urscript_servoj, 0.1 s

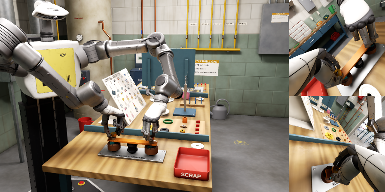R joints 104 37 -123 116 39 -9 59, 523 58 874, -1 -1 -100, 17 99 -1, 25, tips 15 27 134, 24 67 134, 6 70 135, -11 45 61. L joints 90 55 -116 82 -26 31 107, 665 147 876, 0 1 -100, -28 96 1, 24, tips 15 -30 134, 25 -70 135, 6 -70 134, -11 -45 61. Torso joints 681. Base. Camera 1366 -556 1324, -70 67 -26, 69 72 -1
servoj([1.8120, 0.6493, -2.1500, 2.0160, 0.6893, -0.1545, 1.0323]) # right
rq_move(193) # right
set_thumb([0.015, 0.027, 0.134]) # right
set_index([0.024, 0.067, 0.134]) # right
set_middle([0.006, 0.070, 0.135]) # right
set_ring([-0.011, 0.045, 0.061]) # right
servoj([1.5658, 0.9529, -2.0204, 1.4302, -0.4548, 0.5381, 1.8631]) # left
rq_move(197) # left
set_thumb([0.015, -0.030, 0.134]) # left
set_index([0.025, -0.070, 0.135]) # left
set_middle([0.006, -0.070, 0.134]) # left
set_ring([-0.011, -0.045, 0.061]) # left
set_torso([0.681])
set_base([0.000, 0.000, 0.0000])

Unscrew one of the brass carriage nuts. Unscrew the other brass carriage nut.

servoj([1.6174, 0.7020, -1.9035, 2.1487, 0.5807, -0.6988, 1.3957]) # right
rq_move(182) # right
set_thumb([0.015, 0.027, 0.133]) # right
set_index([0.025, 0.071, 0.134]) # right
set_middle([0.006, 0.073, 0.135]) # right
set_ring([-0.011, 0.045, 0.062]) # right
servoj([1.4928, 0.8590, -1.9045, 1.1854, -0.4404, 0.9670, 1.4454]) # left
rq_move(174) # left
set_thumb([0.014, -0.025, 0.134]) # left
set_index([0.025, -0.074, 0.135]) # left
set_middle([0.006, -0.076, 0.134]) # left
set_ring([-0.011, -0.044, 0.066]) # left
set_torso([0.678])
set_base([0.000, 0.000, 0.0002])
